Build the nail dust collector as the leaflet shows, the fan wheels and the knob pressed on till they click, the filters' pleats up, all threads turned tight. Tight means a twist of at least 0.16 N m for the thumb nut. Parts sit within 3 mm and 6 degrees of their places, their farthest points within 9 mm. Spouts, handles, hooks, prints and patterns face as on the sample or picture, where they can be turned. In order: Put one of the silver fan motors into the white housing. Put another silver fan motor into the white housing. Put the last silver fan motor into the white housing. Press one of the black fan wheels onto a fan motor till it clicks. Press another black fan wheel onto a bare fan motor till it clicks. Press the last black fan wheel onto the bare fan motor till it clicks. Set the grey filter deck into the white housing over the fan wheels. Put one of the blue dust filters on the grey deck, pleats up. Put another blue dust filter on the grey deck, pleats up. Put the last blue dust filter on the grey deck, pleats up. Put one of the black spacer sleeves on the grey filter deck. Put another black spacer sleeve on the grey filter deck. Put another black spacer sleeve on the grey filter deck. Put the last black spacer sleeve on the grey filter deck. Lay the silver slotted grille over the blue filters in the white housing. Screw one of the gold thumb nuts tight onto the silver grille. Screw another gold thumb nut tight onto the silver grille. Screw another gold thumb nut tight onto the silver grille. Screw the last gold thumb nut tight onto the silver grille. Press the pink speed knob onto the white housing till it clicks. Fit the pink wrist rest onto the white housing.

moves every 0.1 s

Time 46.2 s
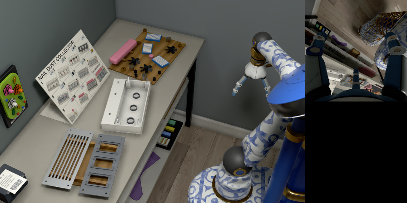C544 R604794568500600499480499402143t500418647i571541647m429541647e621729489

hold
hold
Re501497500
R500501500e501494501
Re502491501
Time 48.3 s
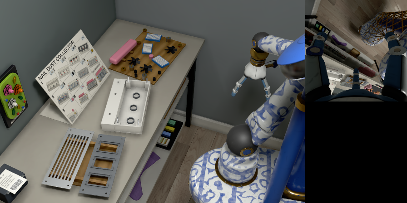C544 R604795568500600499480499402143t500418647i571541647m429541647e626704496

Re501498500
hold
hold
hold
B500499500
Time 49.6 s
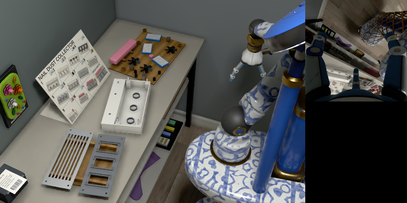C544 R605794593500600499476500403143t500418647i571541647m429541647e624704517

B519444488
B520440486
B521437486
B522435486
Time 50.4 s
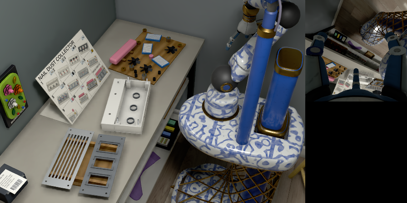C544 R609794648500600499468499405143t500418647i571541647m429541647e622704570

B520440487
B520443488
B518447488
B516452489
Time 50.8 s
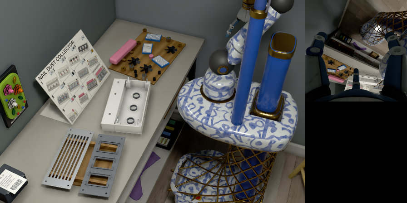C544 R612794672500600499465499406143t500418647i571541647m429541647e623704594

B514458491
B513465493
B510472494
B507479495
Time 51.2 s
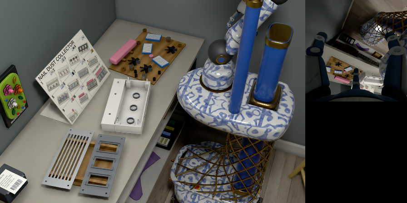C544 R614794687500600499463499407143t500418647i571541647m429541647e623704610

B505486497
hold
hold
hold
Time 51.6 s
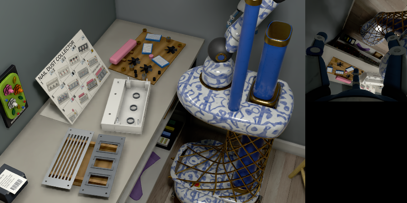C544 R615794689500600499463499407143t500418647i571541647m429541647e623704614

hold
hold
hold
hold
R489503497t500505500i496498500m504498500
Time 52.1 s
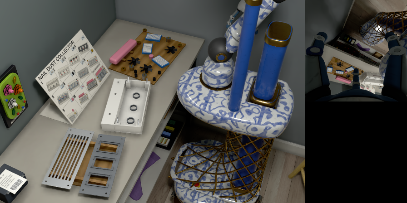C544 R615794689500600499463499407143t500418647i571541647m429541647e623704613

R477507494500501500500t500510500i491495500m509495500
R463511491t500512500i490494500m510494500
R454515489500501500500t500510500i491495500m509495500
R446517487500502501500t500507500i491495500m509495500
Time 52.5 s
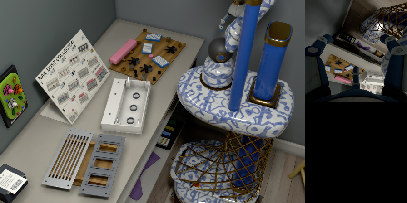C544 R603798686501600499462500408126t500429647i561535647m439535647e618701615

R441519485500503501500t500505500i491495500m509495500
R439519485t500505500i491495500m509495500e472488518
R439519485500502501500t500506500i491495500m509495500e469489521
R439519485500503501500t500507500i491494500m509494500
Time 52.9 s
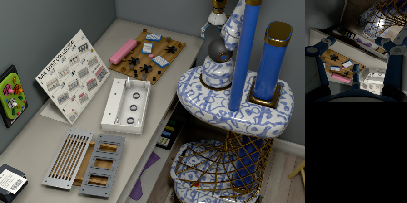C544 R576807679501600500458500409103t500438647i550529647m450529647e606696622

R440520485500503502500t500508500i491494500m509494500
R439520485500502502500t500508500i490494500m510494500
R439520485499502501500t500508500i490494500m510494500
R439520485499503501500t500508500i489494500m511494500
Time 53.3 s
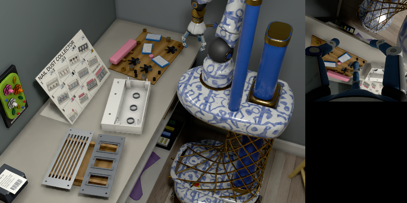C544 R551816672501600500455500411079t500447647i539522647m461522647e593695635

R439520485500503501500t500508500i489494500m511494500
R440520484500502501500t500511500i489494500m511494500
R439520484500502501500t500512499i494497499m506497499
R439520485500503501500t500512499i495497499m505497499e451518530
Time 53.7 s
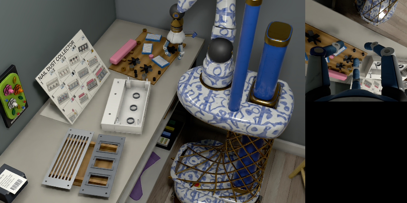C544 R525824666501600500451500413052t500460647i527515647m473515647e576700651

R440520485t500513500e448519524
R443520484500502500500t500503499i494496498m506496498e453524524
R448520485t500512496i481489492m519489492e460529524
R455518488500502501500t500503500i500500501m500500501e468530522
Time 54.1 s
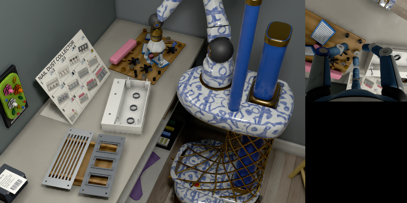C544 R501833659501600499448500414034t500470645i519511644m481511644e556711662

R463516491t500509498i494497498m507497498e474526517
R475515494t500498502i509506504m491506504e481522514
R485513496i506504502e489518512
R492507498e496511507
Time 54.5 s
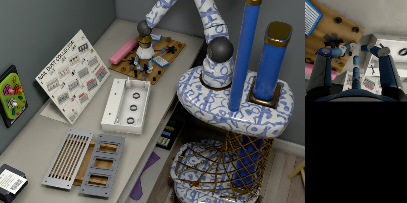C544 R490840656501600500447500415033t500474646i520512646m480512646e547721669

R497502499e499504502
Re501500500
Rm499500500
hold
